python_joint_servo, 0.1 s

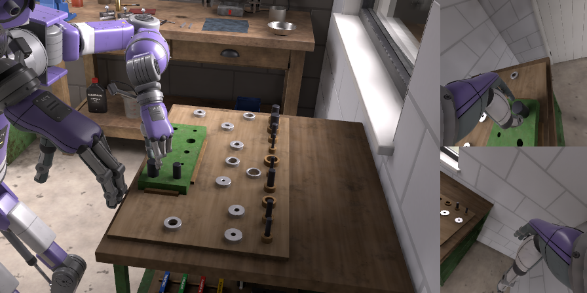R joints 29 116 21 112 104 -66 32, 457 -337 325, 0 0 -100, 100 0 0, 96, tips 15 -12 123, 21 106 124, 4 106 125, -13 107 122. L joints 109 62 -88 137 66 -56 30, 398 97 85, -1 0 -100, -65 76 1, 24, tips 15 -20 124, 15 -74 125, 6 -44 68, -10 -41 60. Torso joints 411. Base. Camera 742 -783 690, -17 84 -51, 97 22 4
right.servo_j([0.501, 2.027, 0.368, 1.951, 1.818, -1.160, 0.552])
right.gripper.move(0.096)
right.move_thumb(0.015, -0.012, 0.123)
right.move_index(0.021, 0.106, 0.124)
right.move_middle(0.004, 0.106, 0.125)
right.move_ring(-0.013, 0.107, 0.122)
left.servo_j([1.900, 1.087, -1.529, 2.385, 1.156, -0.982, 0.522])
left.gripper.move(0.024)
left.move_thumb(0.015, -0.020, 0.124)
left.move_index(0.015, -0.074, 0.125)
left.move_middle(0.006, -0.044, 0.068)
left.move_ring(-0.010, -0.041, 0.060)
torso.move(0.411)
base.move(0.000, 0.000, 0.000)

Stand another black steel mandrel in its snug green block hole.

right.servo_j([0.497, 2.027, 0.366, 1.952, 1.815, -1.156, 0.553])
left.servo_j([1.977, 1.059, -1.515, 2.276, 1.284, -0.993, 0.442])
left.gripper.move(0.019)
left.move_thumb(0.015, -0.024, 0.124)
left.move_index(0.016, -0.071, 0.125)
left.move_middle(0.006, -0.044, 0.074)
left.move_ring(-0.010, -0.041, 0.066)
torso.move(0.413)
